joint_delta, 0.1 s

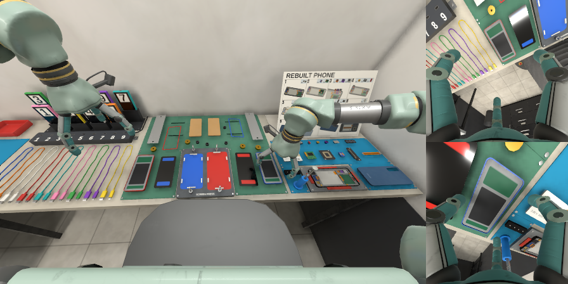R joints 106 50 -118 121 -114 85 -49, 418 -249 40, 0 0 -100, 4 -100 0, 119, tips 0 -68 146, 58 33 146, -58 34 146. L joints 131 59 -112 116 -105 116 -73, 395 313 234, 0 0 -100, 4 -100 0, 137, tips 0 76 147, 66 -38 147, -66 -38 147. Torso joints 287. Base. Head 0 48. Camera 104 0 517, 67 0 -75, 0 -100 0

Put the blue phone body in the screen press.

R474501497498480477514501t500501500i500500500m500500500 L421523496547468421563493t500498500i496502501m504502501 B500500500
